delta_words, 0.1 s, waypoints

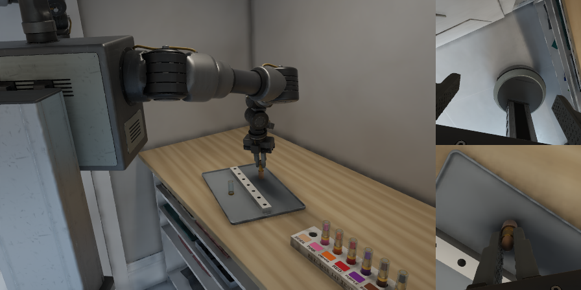R 136 608 1278, 9 98 16, 89 0 -46, 14. L -581 239 1359, 0 100 0, 99 0 -11, 110. Camera 675, -2 38 93, 100 5 0

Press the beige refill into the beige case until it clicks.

R right 2 up 6 ccw 1 close 14 L right 3 down 2 away 3 ccw 1
